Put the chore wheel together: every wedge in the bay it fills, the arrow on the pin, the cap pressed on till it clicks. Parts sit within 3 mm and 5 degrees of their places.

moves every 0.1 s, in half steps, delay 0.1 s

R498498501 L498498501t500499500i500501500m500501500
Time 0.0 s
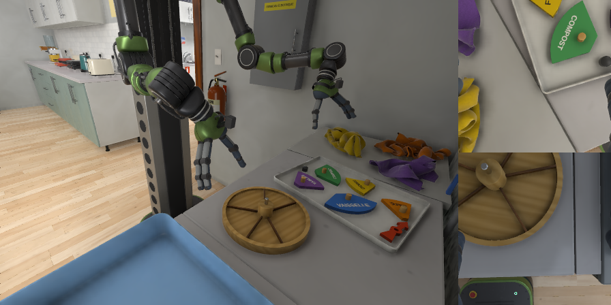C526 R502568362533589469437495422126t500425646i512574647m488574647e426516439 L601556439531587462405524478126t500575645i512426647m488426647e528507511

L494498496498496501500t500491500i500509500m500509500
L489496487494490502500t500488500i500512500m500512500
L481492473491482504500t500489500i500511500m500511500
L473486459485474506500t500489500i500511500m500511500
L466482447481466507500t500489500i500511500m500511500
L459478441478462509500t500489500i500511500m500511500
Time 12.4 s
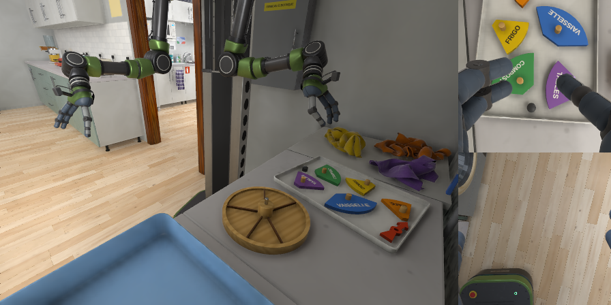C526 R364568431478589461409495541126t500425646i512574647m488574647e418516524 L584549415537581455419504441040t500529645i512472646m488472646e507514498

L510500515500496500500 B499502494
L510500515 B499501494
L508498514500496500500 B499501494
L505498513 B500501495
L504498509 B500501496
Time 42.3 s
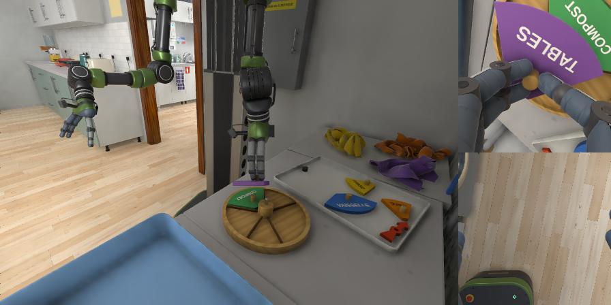C526 R362579434477589461410495544126t500425646i512574647m488574647e420527526 L524574369499584446526553581004t500511645i512490646m488489646e526528471

L471502475506458532500
L473506474510458530500
L475508475512458530500
L479510474516458528500
L482512475517458526500
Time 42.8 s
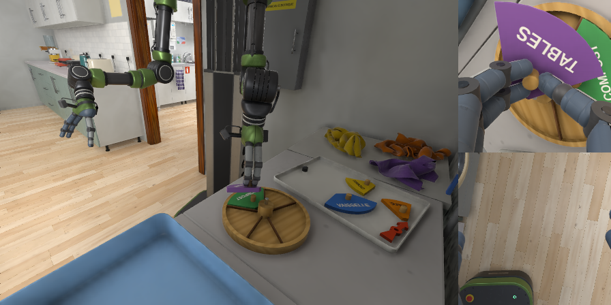C526 R362579434477589461410495544126t500425646i512574647m488574647e420527526 L518575364496586449491551586004t500511645i512490646m488489646e526526463

L487514477520458524500
L489516478522458523500
L494516479525460520500
L496518480529460519500
L501516480530460516500
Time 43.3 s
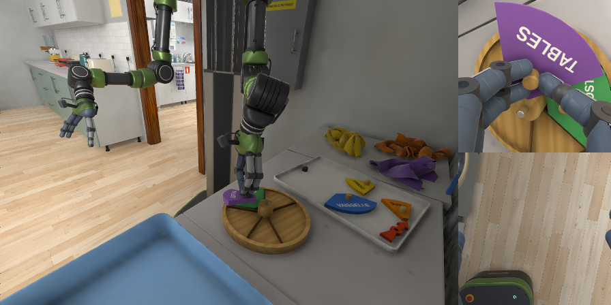C526 R362579434477589461410495544126t500425646i512574647m488574647e420527526 L515578359495591458461537585004t500511645i512490646m488489646e527524453

L504516483533460513500
L507516484535462512500
L510514487536466509500
L512512491535470508500
L513508495532474505500
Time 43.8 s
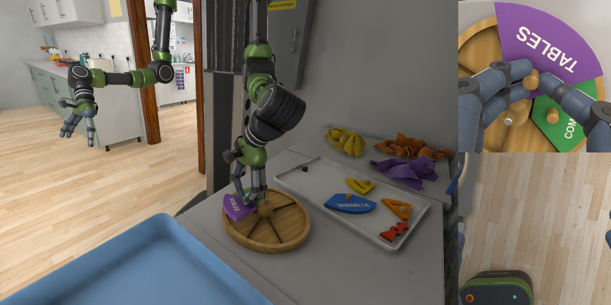C526 R362579434477589461410495544126t500425646i512574647m488574647e420527526 L515582355494598480435512575004t500511645i512490646m488489646e528518440

L510512498525482503500t500494498i500507497
L508514499518488502500
L504514500
hold
L501504502
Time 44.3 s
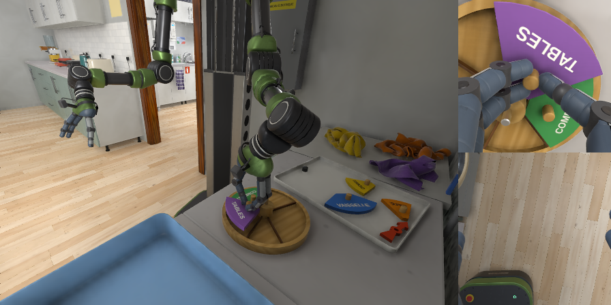C526 R362579434477589461410495544126t500425646i512574647m488574647e420527526 L517585355493600496426498567004t500511645i512490646m488490646e530512430

hold
hold
hold
hold
L500506504497496499500
L498514507496494500500
